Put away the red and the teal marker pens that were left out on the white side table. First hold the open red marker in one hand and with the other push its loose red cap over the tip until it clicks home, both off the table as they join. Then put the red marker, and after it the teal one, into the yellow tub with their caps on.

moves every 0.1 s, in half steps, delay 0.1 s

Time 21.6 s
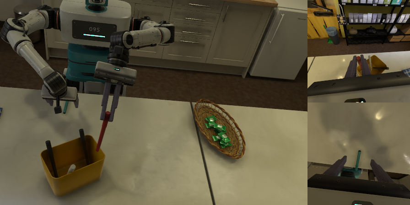C539 R442728505498585553400500497096e393656523 L493665421492563422401484497015e540642533

hold
R502500500 L500502500500500500490
R502510498 L500510500
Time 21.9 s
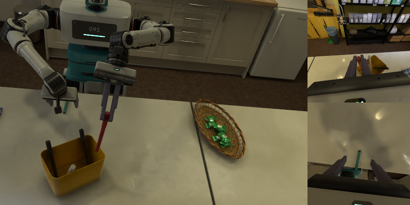C539 R442728505498585553400500496096e393656523 L493666421492563422401484497015e540643533

R502520498 L498524498
R500530498 L496544497
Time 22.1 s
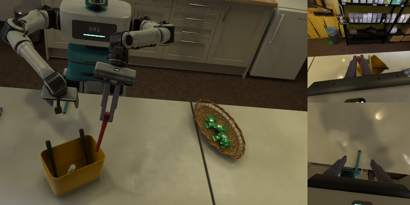C539 R442729505498585553400500497096e393656523 L493666421492563422401484497015e540643533

R501534496500500500460 L494560497
R500526498500500500460 L495566495e509518495
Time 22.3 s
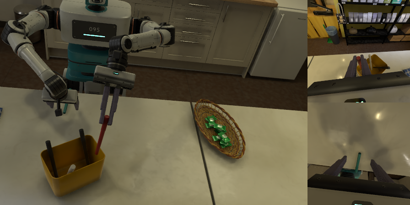C539 R442732505498585553400500497096e393658522 L493671421492563422401484497015e541645533

R500514500500500500460 L494568497
R500506500498500500460 L492568497
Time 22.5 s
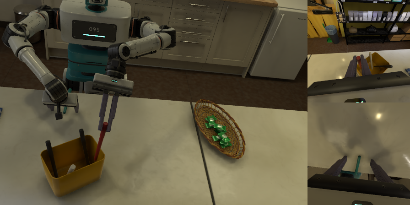C539 R442736504498585553400500496083e394660522 L492679420492563422401484497015e542647532

R500504500498500500474 L492568497
L494562497
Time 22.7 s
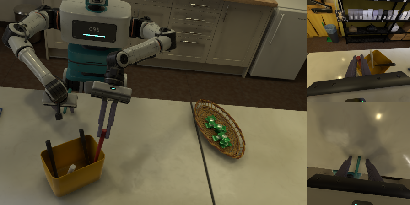C539 R442736504498585553400500496055e394660522 L491686420492563422401484497015e543649531

L496550497
L496536497
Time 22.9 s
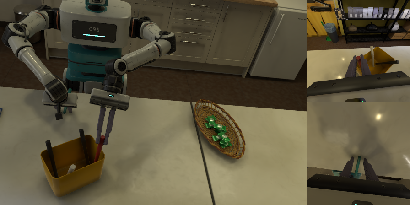C539 R442736504498585553400500496036e394660522 L491693420492563422401484497015e543652531

L496528499
L498518500
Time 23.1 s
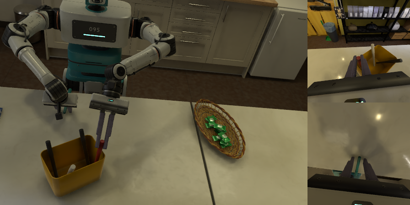C539 R443736504498585553400500496036e394660522 L490698419492563422401484497015e543654530

L498510498
hold
